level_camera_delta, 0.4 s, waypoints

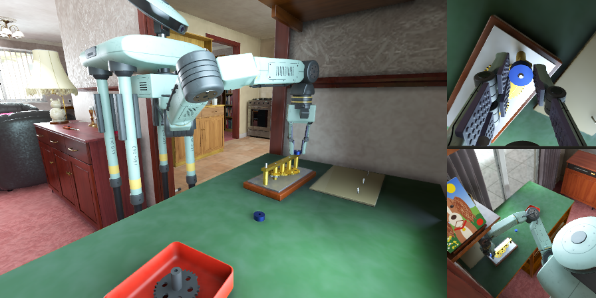R 252 189 721, 0 100 0, 98 0 -18, 26. Base. Camera 1083, 0 25 97, 100 1 0

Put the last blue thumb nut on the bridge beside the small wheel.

R500496500500500500511 B500500500
